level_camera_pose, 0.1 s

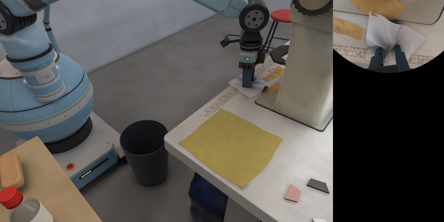R 252 447 668, 8 100 -4, -46 0 -89, 30. Camera 1221, -5 64 76, 100 8 0
R563612417508600496454500411030

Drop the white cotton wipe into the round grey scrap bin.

R563612417508600496454500411021
